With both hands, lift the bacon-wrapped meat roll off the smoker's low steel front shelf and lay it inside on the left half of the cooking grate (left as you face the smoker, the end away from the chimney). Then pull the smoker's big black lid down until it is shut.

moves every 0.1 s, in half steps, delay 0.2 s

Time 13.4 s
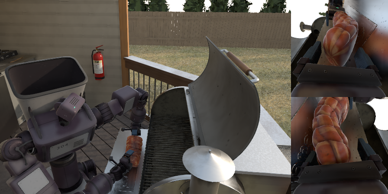C526 R476751528547507588504400506094e395739424 L479751576501507400500600507094e490665596

R498468499514506494500e468522522 L497474501487500500500
Re476516519 L498480499
R498482504506500497500 L498488499
hold
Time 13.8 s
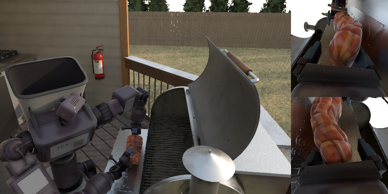C526 R476747527550502586501400501094e392742425 L479747576501501400501600502094e490664596

L499496497
hold
R498488504505500498497 L497492496496502500497
R497474496503502499500 L498478490
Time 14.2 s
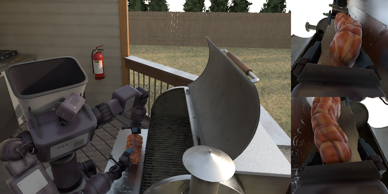C526 R476746527550501587500400501094e391742426 L479746577501501400501600501094e490664596

R497460492500502500500e536472458 L499464484497502501500
R500452487499500502500e559448438 L502456479
R495450493502498501497e533468463 L501458480500502500497
R496448491503500499500e483510502 L502458483
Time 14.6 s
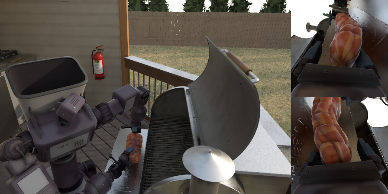C526 R476741525551503586502400503090e398736418 L479740574501502400500600502090e493659594

R496450491502502501497 L499458484500502500497
R499442484499502502500 L499448479
R502424474497502501497 L504430471500502500497
R501410467495504502500e497502496 L504412462502502501500
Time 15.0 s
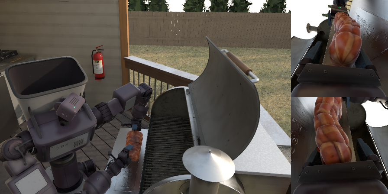C526 R476734522551506586503400505089e393740420 L480734571500504400500600504089e498652590

R499402463494504503497e521482473 L503404459504502500497
R502404462494502503500e536468460 L505406460504502502500
R505406464495502504497e546458456 L509408462502504501497
R511414465495502504500e555446450 L516414461502504501500
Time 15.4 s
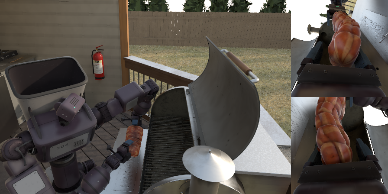C526 R476718515553512584507401510085e395738416 L481717564499508400500600508085e510640574

R525426466494504503497e558440454 L532426460503504499497e545466397
R540440467494504503500 L547442461503502499500e530464412
R558454472493504505497e528466485 L566462464504502497497e514454430
R570468474493502505500e553444485 L579478469504502500500e503452447
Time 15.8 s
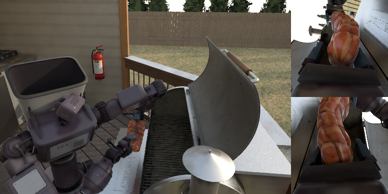C526 R481704508554519582511402515082e405727408 L487703556497512401500599512082e519633553

R580484476491502504497 L590490470504504500497e496454460
R585492475491504504500 L593496469504502500500e492458473
R581494479493504505497e547438495 L592498471504502500497e488460485
R578492480494504503500e546430495 L590498475504502500500e484462496
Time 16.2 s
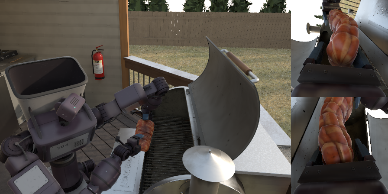C526 R498701502555527579516404522077e415716405 L506700549495517402500599517077e519624544

R581494479494502503497e542434502 L593500474505502498497e487470500
R579506478494504503500 L592506471505502498500
R578516480494504503497 L589518472504502500497
R568532482494504503500 L576534475503502499500
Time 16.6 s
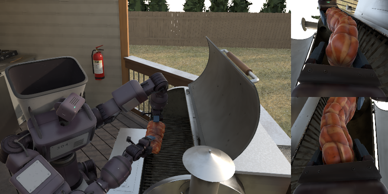C526 R512701498555532577519405525075e424704406 L522700545493520402501598520075e517618543

R546554490496502503497 L549558485501500498497
R522568496497500501500 L523572490
R504562502500500500497e494516511 L505564496500498500497
R499542502e500500500 L502544496
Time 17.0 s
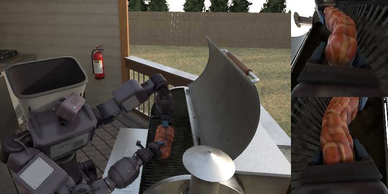C526 R522712496555536576522407528071e426703411 L533711541492522403501597522072e518624549

R496522503500500500497 L499522497500500500497
hold
R499504502497500501497 L499502497498500499497
hold
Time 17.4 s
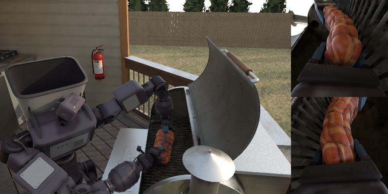C526 R523717495555535576521406528068e426703411 L533716541493523403501597523068e518628554

L498500499498500499497
R498502504500500500513 L499500497500500500527
R498500504 L499496497
R498498504 L499490497
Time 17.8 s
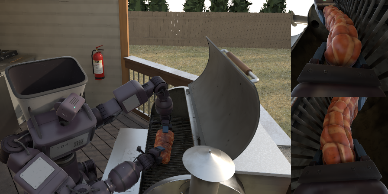C526 R523717495555535576521406528067e426703411 L533717541493523403502597523066e518628554

R498496504 L496490498507500499500
R499496502497500501500 L493494501519498499500
R493498492 L493498501530496498500
R486498479497500501500 L493498501535494498500
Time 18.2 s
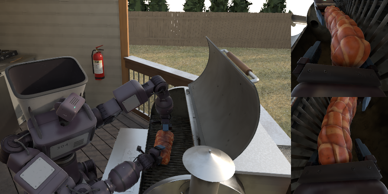C526 R523717496555535576521406528081e426703411 L532715541493528404502596528094e518625550

R479500467496500503500 L494500503537494499500
R477498461 L493504510538492500500
R477500461497498501500 L495508513541492499500
R478500464497498501500 L497510514543490500500
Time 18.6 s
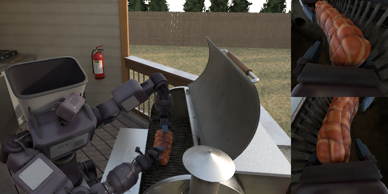C526 R519717491555537575522407529081e424703405 L531716541498551414501586551094e517617541

R475488462495500502500 L497510514542490502500
R470472457495500502500 L494508515540490501500
R468460458496500503500 L495508513538490502500
R468456458496500503500 L494510511537490503500
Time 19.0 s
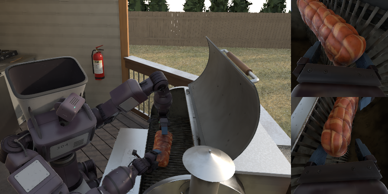C526 R514714483554539574523408532081e420702396 L531718544503573431496569573094e516612530

R456458459495498504500 L496512507534488504500e490480463
R438460459 L495512504534488504500e483472476
R424462460 L497510514528486503500e484476496
R421462461497496501500 L500508530519484503500e491488509
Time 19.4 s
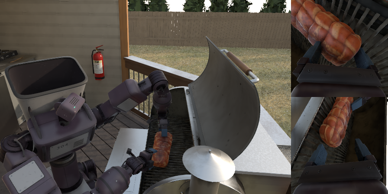C526 R505706475553542574524409534080e416698385 L530720546506587450489550586094e514607523

R424464460 L505510546514482503500
R424462460496496503500 L511508557512480502500
R422460459 L513506570512480502500
R422460464498496504500 L516508581513478505500
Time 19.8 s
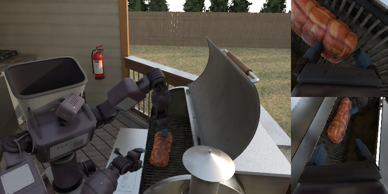C526 R490698466552543574524410535080e406696372 L530719552510590459479543588094e513606525

R421472461499496502500 L517508584513478505500
R420488458499494502500 L518508586513478505500
R419502456500494500500 L518508591513478505500
R421504457500494500500 L519508593513478505500
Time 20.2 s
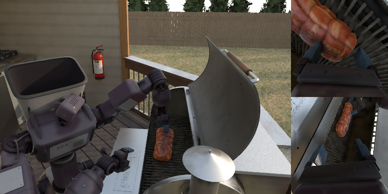C526 R473693458550544575525410537080e394693362 L533719566513593465467538586094e515610529

R421508457500494500500 L518508591513478505500
R420506458500494500500 L519508589513478505500
R420506458500494500500 L518508586512478506500
R419506456 L516508585512478506500
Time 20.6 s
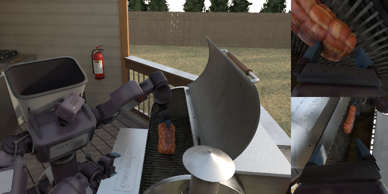C526 R457694449547544576523410538080e376694354 L537718582515595471456532584094e517614535

R439504466502496501500 L515508580511478506500
R465504481e454490489 L514508573512476506500
R489502494e482490495 L511510565511476508500
R496502495e490494497 L510508555511478508500
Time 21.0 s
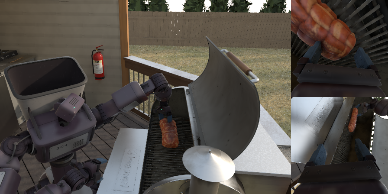C526 R444695442545544578522410538080e360693350 L540718596515596477444527579094e518619541

R496502495e491500500 L503498542510482507500
R495502497e489500499 L502484526507488504500
R496500495e489498499 L499464511
R491500495e489498499 L496446500
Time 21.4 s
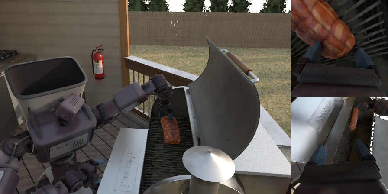C526 R443695441545544578522410538080e358692349 L541716603514597483436522574094e518621543

Re491498500 L494450495
L496474495
hold
hold
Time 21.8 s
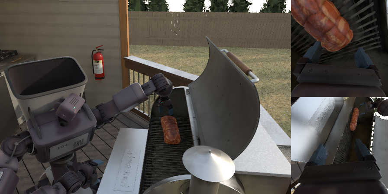C526 R441695440545544578522410538080e356692349 L540707603514598484435521573094e518618538

hold
hold
R500500500
R500496500498500499500 L500498500
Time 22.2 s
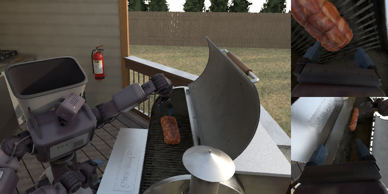C526 R442695440545544578522410538080e356692349 L540707603514598484435521573094e518618538

R500488500e495498509 L500492500e494486508
R499476502498500499500e491492518 L500482500498500499500e482466518
R498466504498500499500e483480525 L499470502e472446528
R496458503498500499500e478466529 L498462504498500499500e465434533
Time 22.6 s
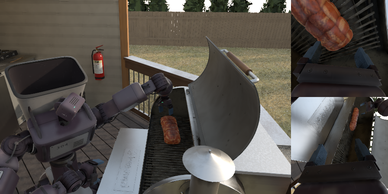C526 R442693440545544577522410539080e356691351 L541706603514598484435522573094e517615539

R500454500498500499500e477458531 L500454500e459426535
R500446500e480454530 L499448502500500500500e458424532
R499444502e482452529 L499446502e460426529
R500450500e482454529 L500450500500500500500e464432531
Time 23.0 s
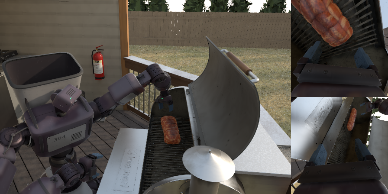C526 R441683441545545577521411540080e352683356 L540697604515597482435523572094e509601546

R502456501e482454529 L500456500e465436533
R502458501e482456529 L500458500e466438534
R502456501e482454529 L502454501e467438533
R500454500e482454529 L502452501e468438531
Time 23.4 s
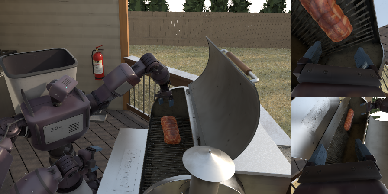C526 R441673441545545577521411540080e349673362 L540687604515597482435523572094e502588552

R501454498e483454527 L500452500e468440531
R500456500e486456527 L500456500e471444530
R501456498e487456525 L501456498e474446527
R501458498e488458523 L501456498e477448526
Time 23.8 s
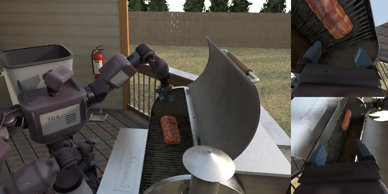C526 R441663441545545577521411540080e345664368 L540677604515597482435523572094e495576559

R500460500e491458522 L500458500e479450523
R500460500e492460520 L500456500e481450519
R503458499e493460519 L502456501502500501500e484452518
R503456499502500501500e495460518 L501454498e484450517
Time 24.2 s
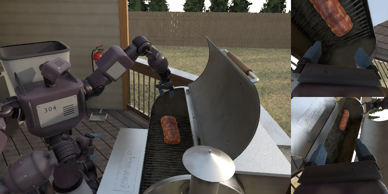C526 R441655441545545577521411540080e343656372 L540669604515597482435523572094e491566563

R500460500e493460517 L500458500e487454516
R500460500e494460515 L500458500e489454512
R501460498e495462513 L502458501e492454511
R503460499e497462514 L501458498502500501500e493454510
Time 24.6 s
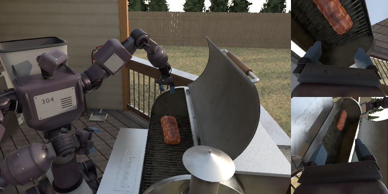C526 R441647441545544577521410539080e342648375 L540660604514597483435522572094e489556567

R500460500502500501500e498462512 L501456498e493452510
R500460500e497462510 L500456500e494454508
R501458498e498464508 L500456500e497456505
R501456498e501464507 L500456500e498456504
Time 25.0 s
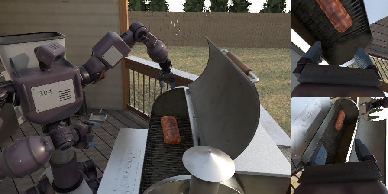C526 R441639441545544578521410538080e341640378 L540651603514598484435521573094e487547568

R500456500e501466507 L501458498e499456502
R500462500e501470507 L500462500e500458504
R500470500e501474507 L500470500e503462506
R500480500e500482504 L500478500e502472505
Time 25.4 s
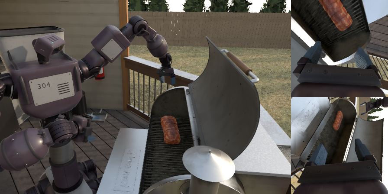C526 R441630440545544578522410538080e342634379 L540643603514598484435521573094e487538569

R500488500e501494503 L500488500e501486503
Re503502504 Le499496502
hold
hold
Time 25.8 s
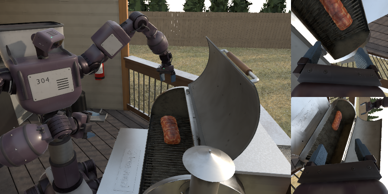C526 R441628440545544578522410538080e341632380 L540640603514598484435521573094e487534570

hold
L508494475492502498500
L517486446481502497500
L526476407467504494500
L529466384457506491500
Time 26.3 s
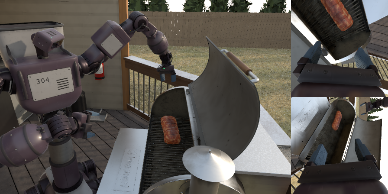C526 R441627440545544578522410538080e341632380 L542639599515596478436526572094e487534570

L531458367449508489500
L529452362443510488500
L527444363438510488500
L524436364437512487500
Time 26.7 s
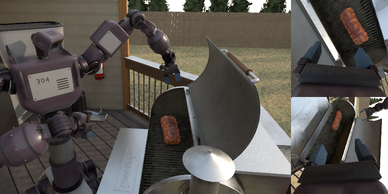C526 R441627440545544578522410538080e342632380 L547631574519583448442552562094e483531574

L519428368434512484500
L516420371430512484500
L510410377424512481500
L508400385419510478500
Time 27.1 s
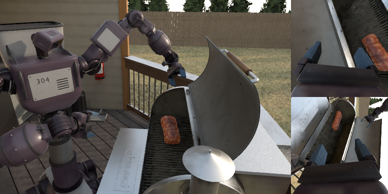C526 R441627440545544578522410538080e341632380 L551617548520550416452580536094e481533582

L505392396413508477500
L502386411406506476500
L499388429403502474500
L499392450402498476500
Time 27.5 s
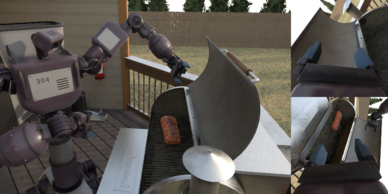C526 R441627440545544578522410538080e341632380 L552596527517493402467594487094e482541590

L497402471402494480500
L498412487401490482500
L498424499401486487500
L501434507400484493500
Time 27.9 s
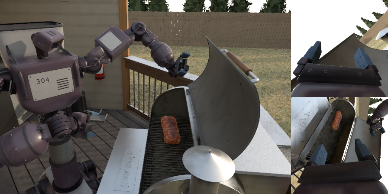C526 R441627440545544578522410538080e341632380 L551576520514431429481569430094e488556594

L502446513401482500500
L504456513401482505500
L505464512402482510500
L507468508404484515500e542606454
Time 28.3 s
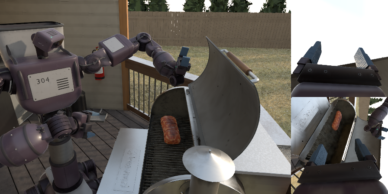C526 R441627440545544578522410538080e341632380 L552564523518402490493509401094e497572590

L506468505407488522500e539624446
L508470506408492524500e534634430
L510466507411494528500e532630404
L513462505413496533500e528618377
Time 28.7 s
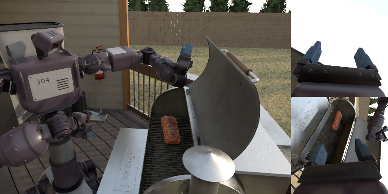C526 R441627440545544578522410538080e342632380 L553558524529420552505447416094e504595579

L518458509414502539500e524600346
L522452514414506543500e518568318
L534450527419510550500e512526308
L545452535425514558500e508474317
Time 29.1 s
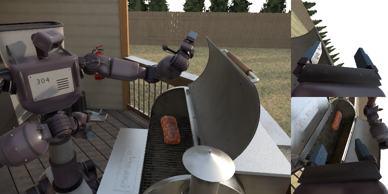C526 R442627440545544578522410538080e342632380 L557550527543474586525411461094e509615550

L563458553434524562500e504434342
L580464567442536564500e502398375
L594478571448550556500e498382404
L598492567451558542500e498374436
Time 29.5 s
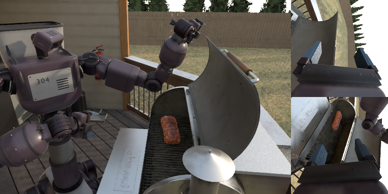C526 R441627440545544578522410538080e342632380 L569543536554536576559420496094e510605518

L597502548451562524500
L593504533452560511500
L591506520459548501500
L589512515469534495500
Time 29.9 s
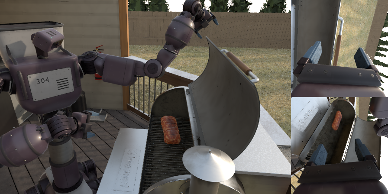C526 R441627440545544578522410538080e341632380 L588543544566568532573432493094e510582510

L585522510482518495500
L579530512
L571536515
L561538516
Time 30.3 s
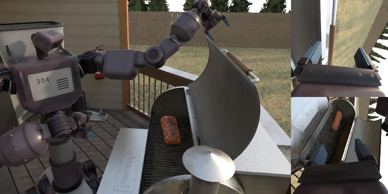C526 R441627440545544578522410538080e341632380 L605547545570570509571430491094e511572517

L550538517
L544536516
L537534515
L531528514
